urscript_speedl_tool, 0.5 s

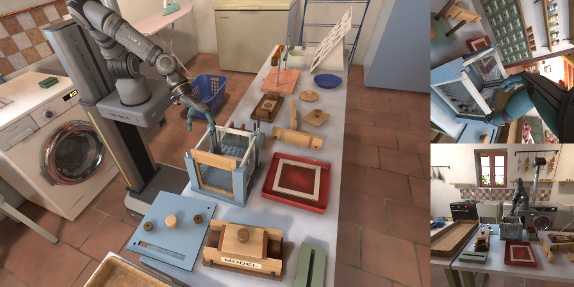R -93 451 563, -12 92 -36, 90 -5 -43, 63, tips 13 2 105, 20 78 105, 5 77 105. Base. Camera 659, -7 67 74, 100 10 0

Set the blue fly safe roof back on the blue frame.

speedl(in_tool([-0.202, 0.027, 0.047, 0.04, 0.22, 0.26]), a=5)
rq_move(41)
set_thumb([0.000, 0.000, 0.000])
set_index([0.000, 0.000, 0.000])
set_middle([0.000, 0.000, 0.000])
set_base([0.000, 0.000, 0.000])
